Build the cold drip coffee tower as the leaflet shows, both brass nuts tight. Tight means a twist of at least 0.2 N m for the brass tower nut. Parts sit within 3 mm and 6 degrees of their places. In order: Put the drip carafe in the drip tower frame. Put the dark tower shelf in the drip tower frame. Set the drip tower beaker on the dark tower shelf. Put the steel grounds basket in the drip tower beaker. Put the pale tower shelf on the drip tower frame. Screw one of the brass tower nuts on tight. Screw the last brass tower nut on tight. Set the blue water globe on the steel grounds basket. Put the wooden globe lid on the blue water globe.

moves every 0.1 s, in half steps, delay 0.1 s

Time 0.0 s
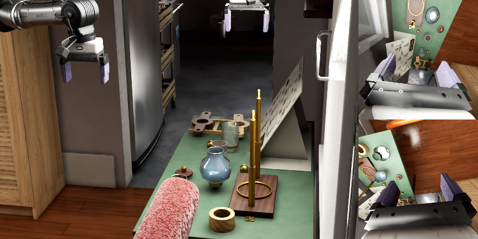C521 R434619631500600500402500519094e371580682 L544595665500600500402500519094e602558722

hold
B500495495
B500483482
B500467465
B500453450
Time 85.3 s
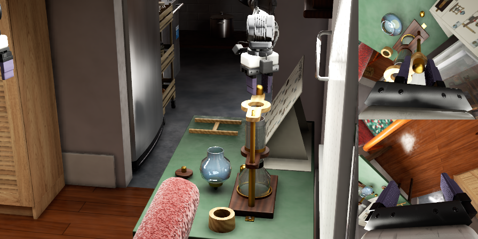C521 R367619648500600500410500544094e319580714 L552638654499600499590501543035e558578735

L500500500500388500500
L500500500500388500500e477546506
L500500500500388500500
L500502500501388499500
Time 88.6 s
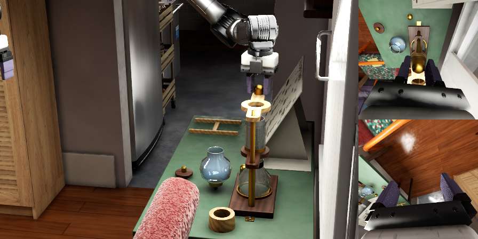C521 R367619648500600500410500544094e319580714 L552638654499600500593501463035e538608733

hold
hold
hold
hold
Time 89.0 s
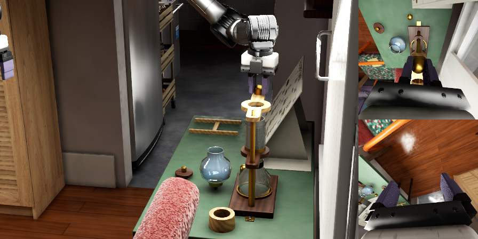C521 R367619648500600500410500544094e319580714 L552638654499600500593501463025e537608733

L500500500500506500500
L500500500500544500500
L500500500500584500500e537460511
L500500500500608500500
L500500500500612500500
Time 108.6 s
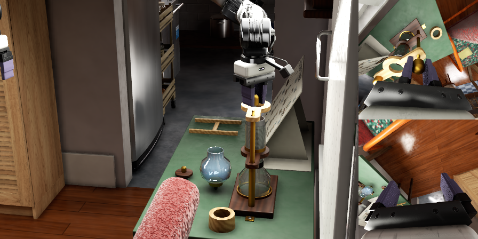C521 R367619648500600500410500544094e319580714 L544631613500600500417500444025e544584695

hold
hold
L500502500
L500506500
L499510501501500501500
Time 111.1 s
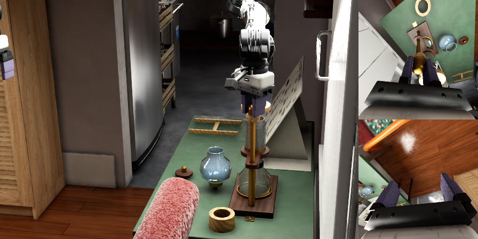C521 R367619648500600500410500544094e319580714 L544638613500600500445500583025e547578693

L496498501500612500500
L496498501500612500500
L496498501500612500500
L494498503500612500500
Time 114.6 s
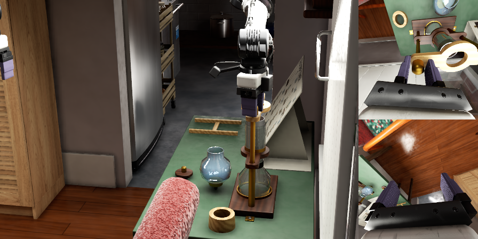C521 R367619648500600500410500544094e319580714 L544638613501600500536500593035e548573692

L500500500500384500500
L500500500500384500500
L500500500500384500500
L500500500500386500500
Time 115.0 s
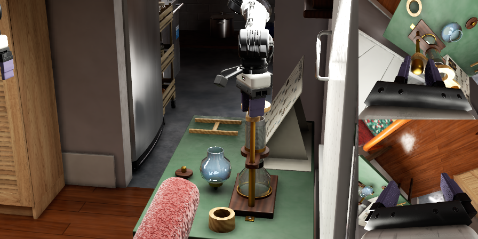C521 R367619648500600500410500544094e319580714 L544638613500600500456500590035e547576693

L500500500500386500500
L500500500500384500500
L500500500500384500500
L500500500500384500500
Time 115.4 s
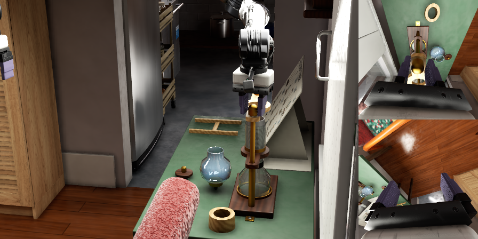C521 R367619648500600500410500544094e319580714 L544638613500600500405500530035e546580694

L500500500500384500500
L500500500500384500500
L499500501500386500500
L500500500500386500500
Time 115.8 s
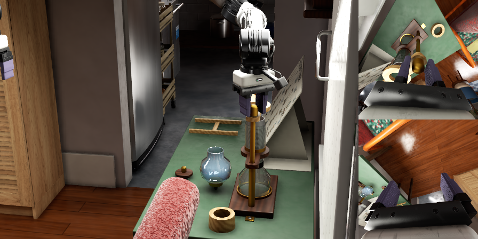C521 R367619648500600500410500544094e319580714 L544638613500600500413500450035e543586694

L500502500500384500500
L499502499500384500500
L499500499500384500500
L500500500500384500500
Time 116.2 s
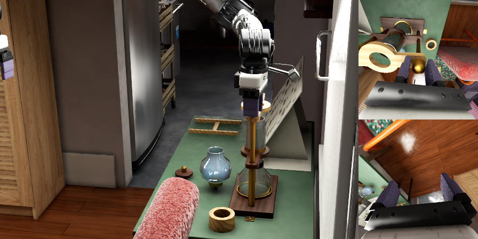C521 R367619648500600500410500544094e319580714 L544638613499600500477500403035e539592695

L500500500500384500500
L500500500500386500500
L500500500500386500500
L500500500500386500500
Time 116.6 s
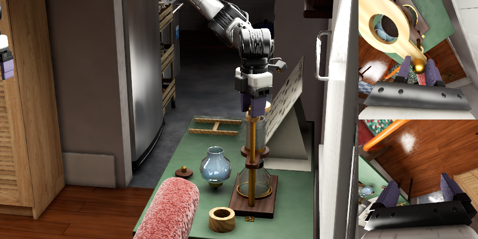C521 R367619648500600500410500544094e319580714 L544638613499600499555500417035e533599694

L500500500500412500500
L499500499501456499500
L500500500
hold
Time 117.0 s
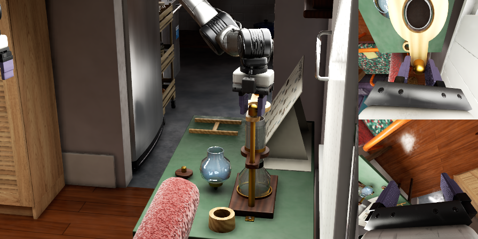C521 R367619648500600500410500544094e319580714 L544638613500600500593500462035e528603692

L501500501500502500465
L500500500
hold
hold
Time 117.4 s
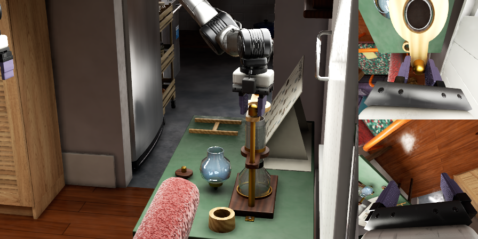C521 R367619648500600500410500544094e319580714 L544638613500600500593500462030e528603692

hold
hold
hold
L497500500500528500500
L497500500500570500500e527480510
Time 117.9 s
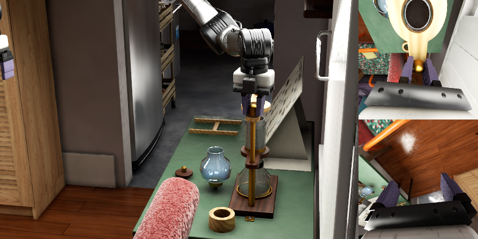C521 R367619648500600500410500544094e319580714 L544638613500600500593500462024e528603692

L497500500500600500500
L496500501500610500500
L496500501500612500500
L496500501500614500500
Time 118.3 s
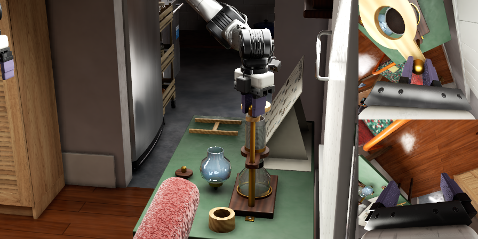C521 R367619648500600500410500544094e319580714 L544638613500600500555500417024e533599694

L496500501500612500500
L496498501501612501500
L494498503501612501500
L494498503501614501500
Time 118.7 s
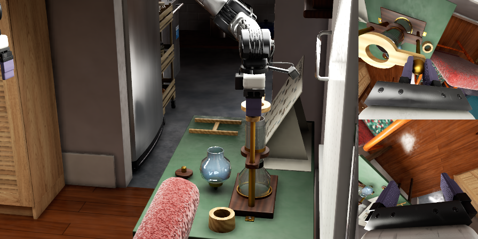C521 R367619648500600500410500544094e319580714 L544638613500600500479500402024e539593694

L494498503501612501500
L496498504501612501500
L496498504501612501500
L496498504500612500500
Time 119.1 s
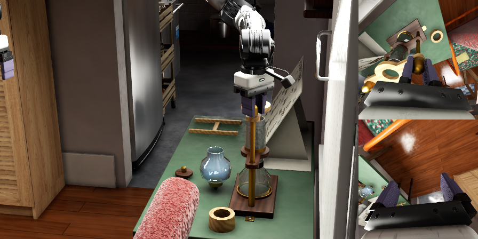C521 R367619648500600500410500544094e319580714 L544638612500600500416500446024e542587694

L496498504500612500500
L496498504503612500500
L497498503501614499500
L499498504501612499500
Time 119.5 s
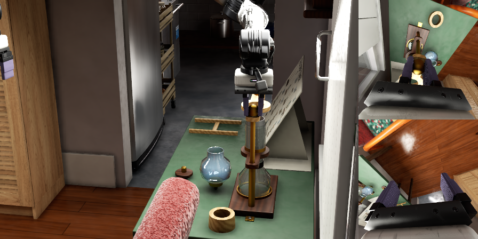C521 R367619648500600500410500544094e319580714 L544638612500600500402500522024e545582694

L499498504500612500500
L499498504500612500500
L499498504501612499500
L500498503501612499500
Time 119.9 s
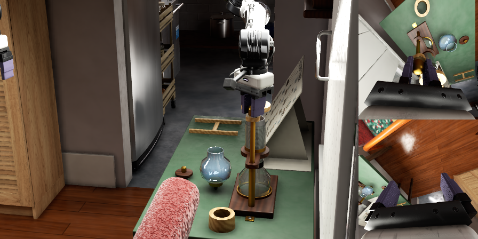C521 R367619648500600500410500544094e319580714 L544638613500600500447500585024e547578693

L500498503500612500500
L500498503500612500500
L499498501500612500500
L499498501500612500500
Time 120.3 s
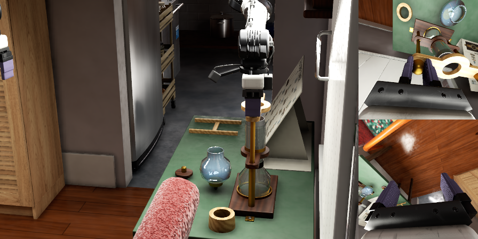C521 R367619648500600500410500544094e319580714 L544638613500600500523500597024e548574692

L499498501500612500500
L499498501500612500500
L499498501500586500500
L499498501500544500500
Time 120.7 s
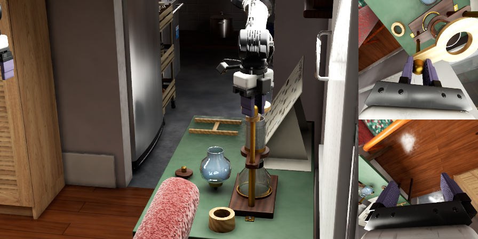C521 R367619648500600500410500544094e319580714 L544638613500600500585500553024e549571692

hold
hold
L500500500
hold
hold
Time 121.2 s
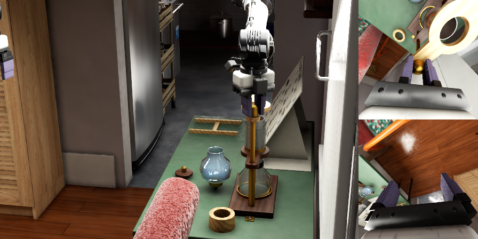C521 R367619648500600500410500544094e319580714 L544638613500600500594500535024e549570692

hold
hold
L499500501500500500511
hold
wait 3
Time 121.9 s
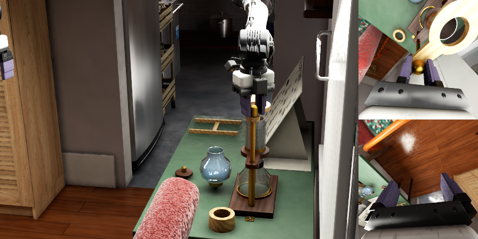C521 R367619648500600500410500544094e319580714 L544638613500600500594500535034e549570692

L501500499
L501500499500480500500
L500498500500438500500
L497496500500404500500
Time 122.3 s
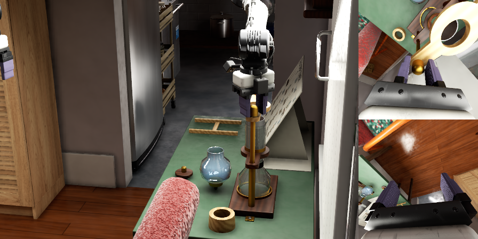C521 R367619648500600500410500544094e319580714 L544638613500600500590500544035e549570692

L499498501500390500500
L500500500500388500500
L500500500500388500500
L499500499500390500500
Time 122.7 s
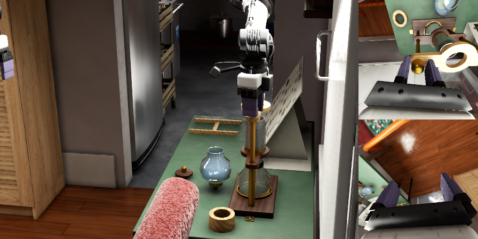C521 R367619648500600500410500544094e319580714 L544638613501600500533500594035e549572692

L500500500500390500500
L500502500500388500500
L499502501500388500500
L500500500500388500500
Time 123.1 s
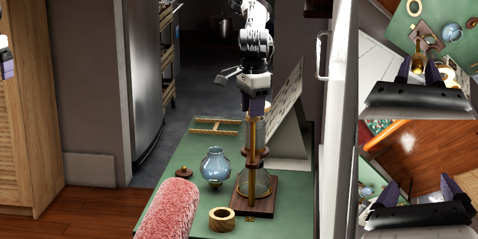C521 R367619648500600500410500544094e319580714 L544638613500600500457500590035e548576693

L500500500500388500500
L501500501500388500500
L500500500500388500500
L500500500500390500500
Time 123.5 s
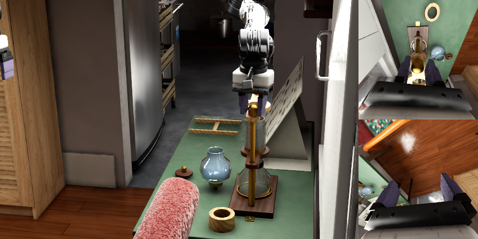C521 R367619648500600500410500544094e319580714 L544638613500600500405500533035e546580694

L499500499500390500500
L500500500500388500500
L500500500500388500500
L500500500500388500500
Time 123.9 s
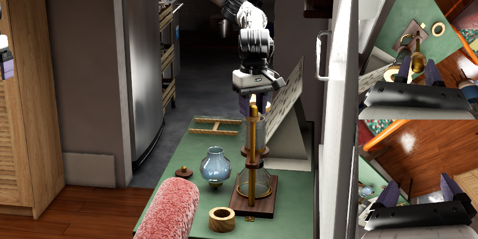C521 R367619648500600500410500544094e319580714 L544638613500600500410500456035e544585694

L500500500500390500500
L500500500500390500500
L500500500500388500500
L500500500500388500500
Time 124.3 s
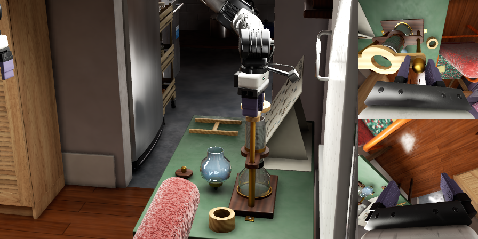C521 R367619648500600500410500544094e319580714 L544638613499600500468500405035e540590695

L500500500500390500500
L500502500500390500500
L500502500500388500500
L499500499500388500500
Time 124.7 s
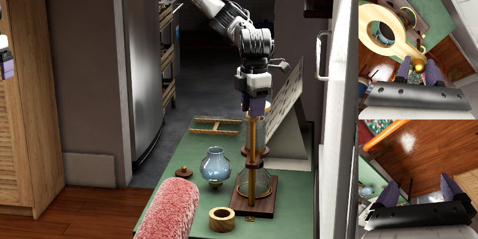C521 R367619648500600500410500544094e319580714 L544638613499600500545500411035e535597694

L500500500500390500500
L500500500501408499500
L499500501501450499500
hold
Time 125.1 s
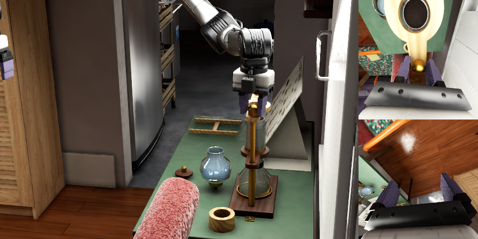C521 R367619648500600500410500544094e319580714 L544638613500600500592500461035e528603693

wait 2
L501500499500500500465
hold
L500500500
hold
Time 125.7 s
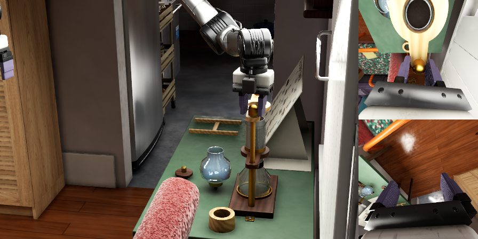C521 R367619648500600500410500544094e319580714 L544638613500600500593500462035e528603692

hold
hold
hold
hold
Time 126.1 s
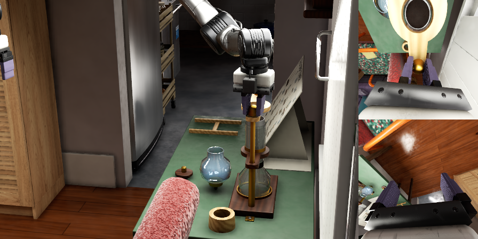C521 R367619648500600500410500544094e319580714 L544638613500600500593500462024e528603692

L497500500500520500500e513492504
L497500500500562500500
L497500500500596500500
L496500501500610500500
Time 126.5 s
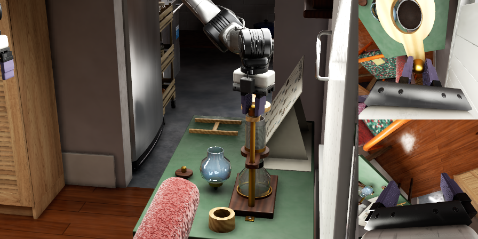C521 R367619648500600500410500544094e319580714 L544638613500600500579500439024e530601693

L496500501500612500500
L496500501500612500500
L496500501500612500500
L496500501500612500500
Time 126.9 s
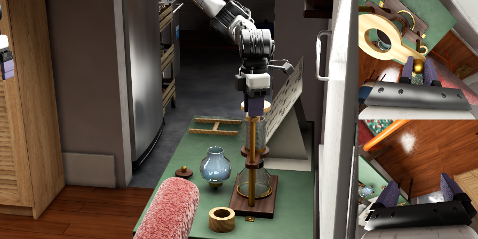C521 R367619648500600500410500544094e319580714 L544638613500600500513500401024e536596694

L494500503501612501500
L494500503501612501500e524464502
L494500503501612501500
L496500504501614501500
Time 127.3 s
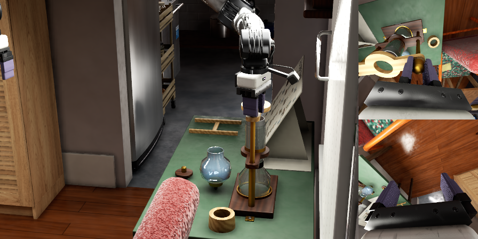C521 R367619648500600500410500544094e319580714 L544638613500600500439500421024e541590694

L496500504501612501500
L496500504501612501500
L496498504501612501500
L496498504501612499500
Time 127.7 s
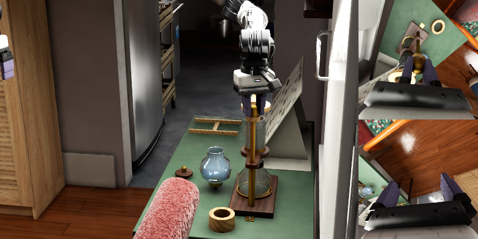C521 R367619648500600500410500544094e319580714 L544638612500600500401500488024e544584694

L496498504501612499500
L499498504501612499500
L499498504501614499500
L499498504501614499500
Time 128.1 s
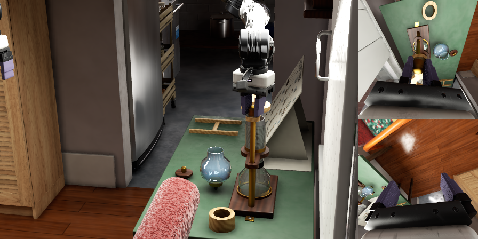C521 R367619648500600500410500544094e319580714 L544638613500600500422500562024e546579693

L499498504500612500500
L499498504500612500500
L500498503500612500500
L500498503501612499500
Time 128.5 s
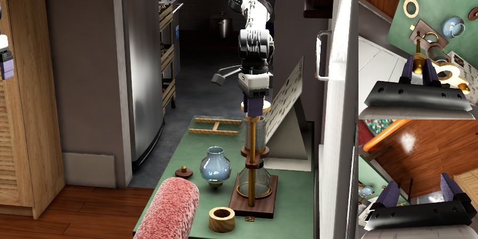C521 R367619648500600500410500544094e319580714 L544638613500600500489500599024e548575693

L500498503501612499500
L499498501500612500500
L499498501500612500500
L499498501500612500500
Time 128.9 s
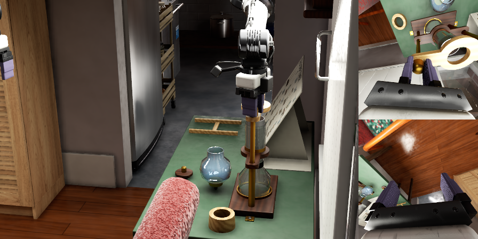C521 R367619648500600500410500544094e319580714 L544638613500600500563500578024e549572692

L499498501500592500500
L499498501500552500500
hold
hold
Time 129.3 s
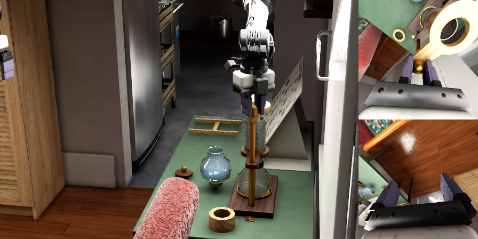C521 R367619648500600500410500544094e319580714 L544638613500600500593500536024e549570692

hold
L500500500
hold
hold
hold
L500500500500500500511
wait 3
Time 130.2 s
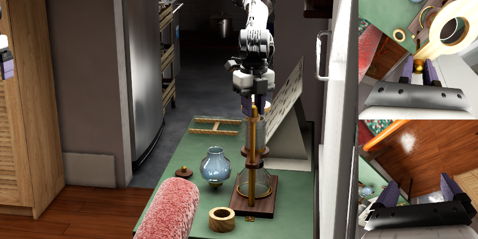C521 R367619648500600500410500544094e319580714 L544638613500600500593500536024e549570692

hold
hold
L500500500500486500500
L499498501500448500500
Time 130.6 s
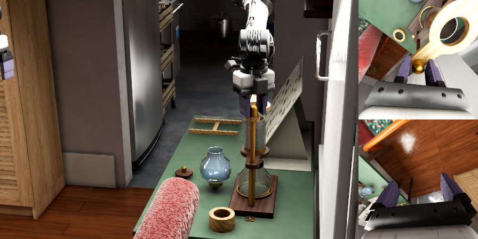C521 R367619648500600500410500544094e319580714 L544638613500600500593500536035e549570692

L499498501500410500500
L500498500500392500500
L499500499500390500500
L499500499500390500500
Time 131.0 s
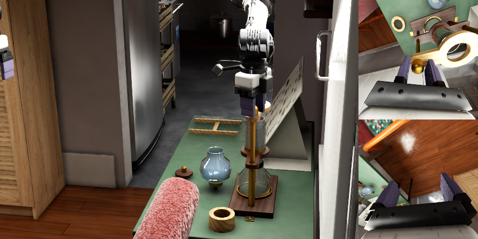C521 R367619648500600500410500544094e319580714 L544638613500600500555500584035e549571692

L500500500500388500500
L500500500500388500500
L500500500500388500500
L499500501500390500500
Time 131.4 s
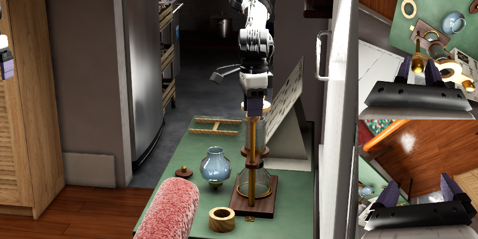C521 R367619648500600500410500544094e319580714 L544638613501600500479500598035e548574693

L499500501500390500500
L500500500500390500500
L500500500501388501500
L500500500501388501500
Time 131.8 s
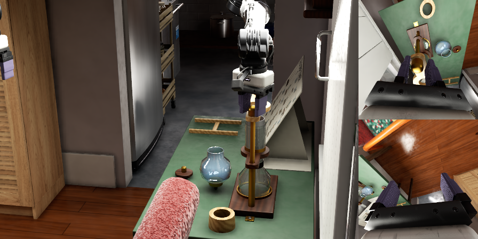C521 R367619648500600500410500544094e319580714 L544638613500600500416500555035e547578693

L500500500500388500500
L500502500500390500500
L500500500500390500500
L500500500500388500500
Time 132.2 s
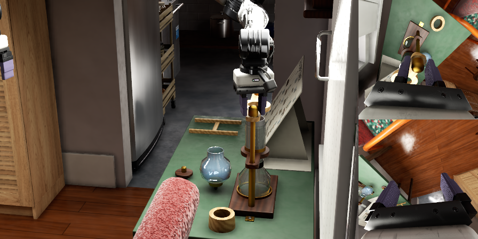C521 R367619648500600500410500544094e319580714 L544638613499600500402499479035e545582694

L500500500500388500500
L500502500500390500500
L500500500500390500500
L500500500500390500500
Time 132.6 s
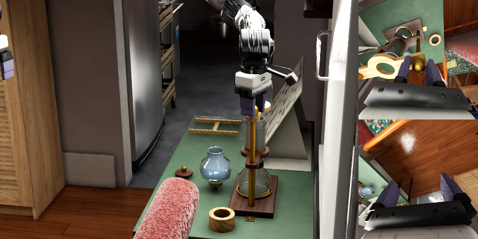C521 R367619648500600500410500544094e319580714 L544638613499600500446500416035e542588695

L500500500500390500500
L500500500500388500500
L500500500500400500500
L499500499501442499500
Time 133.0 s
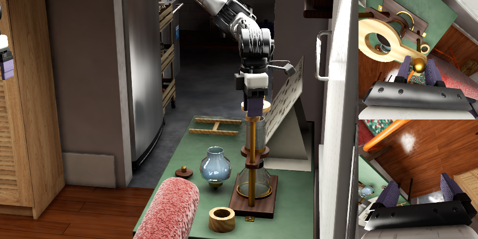C521 R367619648500600500410500544094e319580714 L544638613499600499521500402035e538594695

L500500500501480499500
hold
hold
L500500500500500500465
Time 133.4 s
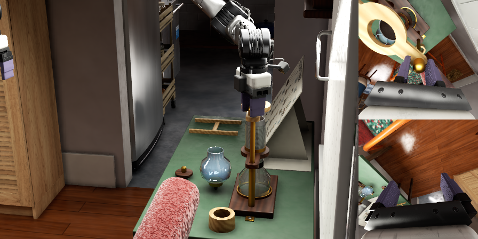C521 R367619648500600500410500544094e319580714 L544638613500600500537500407035e536596694

hold
hold
hold
hold
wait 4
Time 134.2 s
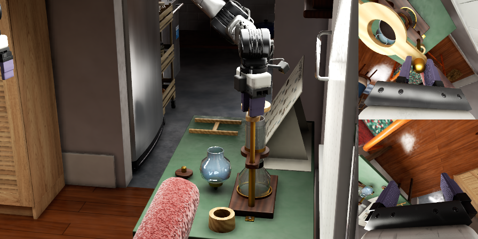C521 R367619648500600500410500544094e319580714 L544638613500600500537500407027e536596694

hold
L497500503500514500500
L497500503500554500500
L497500503500592500500
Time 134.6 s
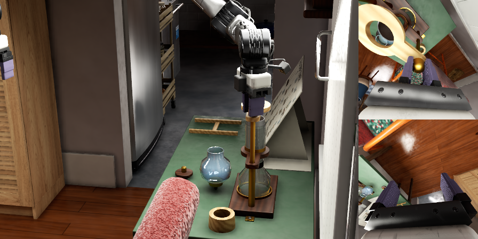C521 R367619648500600500410500544094e319580714 L544638613500600500531500405024e536596694

L497500503500612500500
L499500501500616500500
L499500501500616500500
L499500501500614500500
